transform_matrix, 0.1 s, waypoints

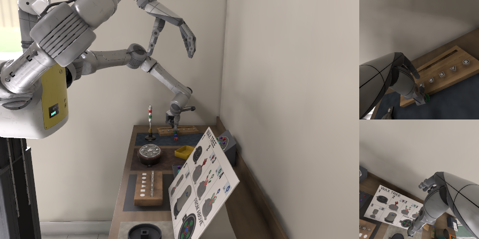R 557 -153 1357, 0 0 -100, 100 0 0, 104, tips 9 -10 133, 25 112 135, 7 113 135, -11 113 131. L 517 638 832, -3 11 -99, 39 -91 -11, 12, tips 16 -30 124, 18 -70 124, 7 -47 80, -11 -43 71. Base. Camera 642 -1147 1468, -5 95 -31, 100 6 2
right matrix: 0.000 1.000 -0.002 0.557 1.000 0.000 -0.002 -0.153 -0.002 -0.002 -1.000 1.357; gripper: 0.104; thumb: 0.009 -0.010 0.133; index: 0.025 0.112 0.135; middle: 0.007 0.113 0.135; ring: -0.011 0.113 0.131
left matrix: 0.920 0.389 -0.034 0.517 0.391 -0.914 0.106 0.638 0.010 -0.110 -0.994 0.832; gripper: 0.012; thumb: 0.016 -0.030 0.124; index: 0.018 -0.070 0.124; middle: 0.007 -0.047 0.080; ring: -0.011 -0.043 0.071
base: 0.000 0.000 0.000

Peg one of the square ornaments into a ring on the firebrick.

right matrix: 0.000 1.000 -0.001 0.558 1.000 0.000 -0.002 -0.152 -0.002 -0.001 -1.000 1.358
left matrix: 0.922 0.385 -0.048 0.518 0.388 -0.915 0.111 0.640 -0.002 -0.121 -0.993 0.836; gripper: 0.015; thumb: 0.016 -0.027 0.125; ring: -0.011 -0.043 0.070
base: -0.001 -0.001 0.001
